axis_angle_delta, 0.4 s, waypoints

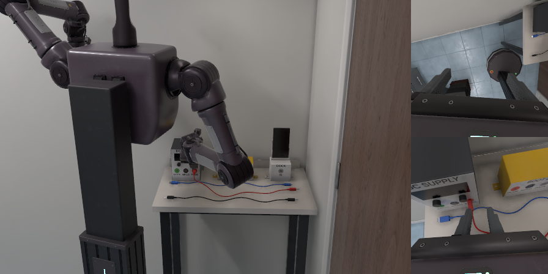R 473 -50 92, 63 13 -77, 20 -98 0, 29. L 374 415 452, 0 0 -100, 0 -100 0, 110. Base. Camera -1119 -699 874, 87 34 -35, 35 -94 -1

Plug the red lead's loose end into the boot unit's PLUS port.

right position: 1.8 -12.4 1.1; rotation: 0.00 0.00 -1.00 28.3; gripper: 2.6
left position: 0.0 -0.1 0.0
base: 0.0 0.0 0.0
